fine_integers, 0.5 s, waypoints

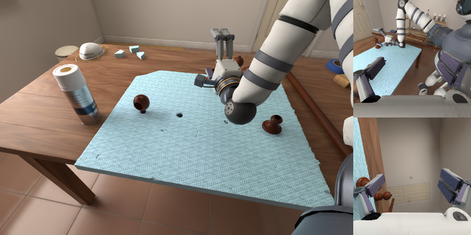R 473 -423 183, 89 -43 16, -16 4 99, 120. L 320 66 316, -34 -91 -25, -94 32 9, 120. Camera 123 -46 405, 58 -40 -71, -57 -82 0
47321,-42326,18315,12657,7607,9514,11997,32013,6626,31592,11509,-15045,7871,12000

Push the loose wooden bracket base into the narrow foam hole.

47283,-42540,15413,18605,-28,10898,12000,32014,6635,31518,11508,-15040,7851,12000
